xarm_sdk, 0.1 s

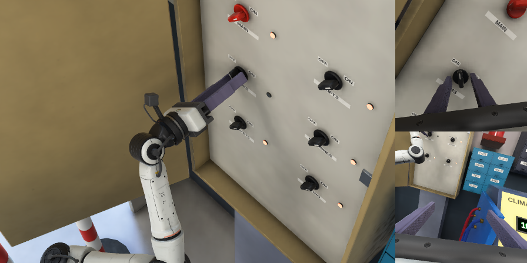R 333 -334 1062, 62 78 -7, 79 -61 10, 128. L 476 545 1420, 71 71 0, 49 -49 72, 46. Camera 484 -354 2608, -6 54 -84, 100 4 -5
right.set_servo_cartesian([333.2, -333.7, 1061.6, 125.2, -82.8, 106.8])
right.set_gripper_position(850)
left.set_servo_cartesian([476.3, 545.1, 1420.5, 90.0, -44.2, 134.9])
left.set_gripper_position(304)

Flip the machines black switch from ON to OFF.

right.set_servo_cartesian([333.1, -333.9, 1061.9, 124.9, -82.8, 107.1])
left.set_servo_cartesian([469.1, 517.7, 1421.5, 89.9, -51.0, 135.0])
